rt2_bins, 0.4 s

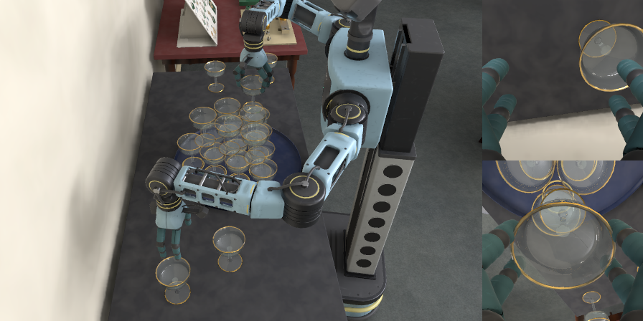R 357 -121 250, 0 -1 -100, 96 -28 1, 69, tips 19 -42 131, 19 44 131, -19 43 131, -19 -43 131. L 476 478 165, 0 -1 -100, 1 100 -1, 91, tips 19 54 131, 19 -54 131, -19 -53 132, -19 53 131. Base. Camera 197 1126 1080, 12 -72 -69, -99 -15 -1

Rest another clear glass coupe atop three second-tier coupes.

0 126 133 129 128 128 125 130 128 128 128 128 128 128 128 128 128 128 128 128 126 160 119 128 129 123 47 128 128 128 128 128 128 128 128 128 128 128 128 128 128 128
